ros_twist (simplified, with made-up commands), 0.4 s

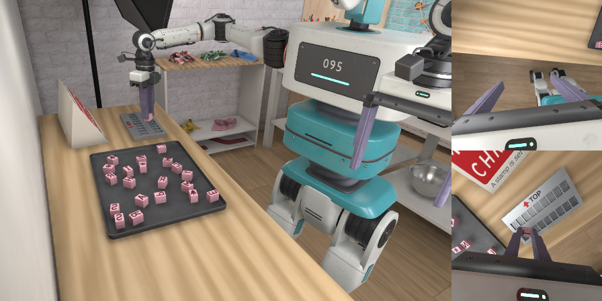R 295 -612 80, 0 0 -100, -87 -50 0, 27. L 290 241 255, 0 0 -100, 4 -100 0, 128. Base. Camera 810 375 530, -60 -64 -48, -75 66 6

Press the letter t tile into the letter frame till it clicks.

right_twist: {linear: {x: -0.071, y: -0.068, z: -0.019}, angular: {x: -0.01, y: 0.01, z: -1.44}}
right_gripper: {position: 0.000}
left_twist: {linear: {x: 0.000, y: 0.000, z: 0.000}, angular: {x: 0.00, y: 0.00, z: 0.00}}
left_gripper: {position: 0.128}
cmd_vel: {linear: {x: 0.000, y: 0.000}, angular: {z: 0.000}}
